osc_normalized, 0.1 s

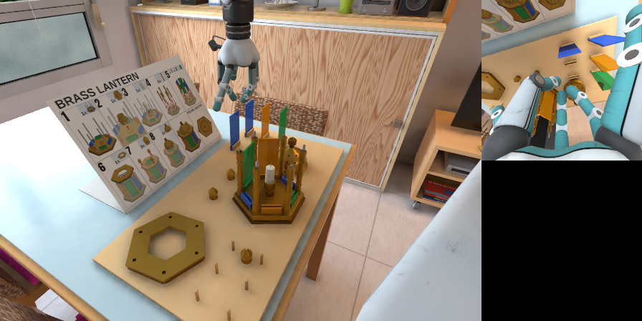R 693 -121 202, -1 0 -100, -75 -66 0, 15, tips 0 -15 147, 112 -37 129, 10 13 146, -9 13 147, -112 -37 129. Camera 146 329 488, 63 -52 -58, -64 -77 -1

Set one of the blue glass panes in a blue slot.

[0.082, -0.020, -0.074, 0.001, -0.002, -0.166, 0.80, 0.000, 0.000, 0.000, 0.000, 0.000, 0.000, 0.000, 0.000, 0.000, 0.000, 0.000, 0.000, 0.000, 0.000, 0.000]
